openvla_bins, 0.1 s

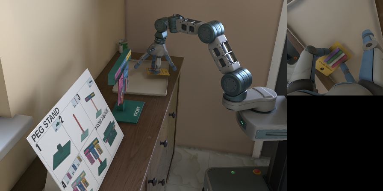R 62 -151 2044, -15 85 51, -16 -53 84, 52, tips 0 -34 158, 107 0 150, 0 37 158, -115 0 146. Base. Camera 931, 2 -87 -49

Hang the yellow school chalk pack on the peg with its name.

130 127 124 132 114 128 59 128 128 128 128 128 128 128 128 128 128 128 128 128 128 128
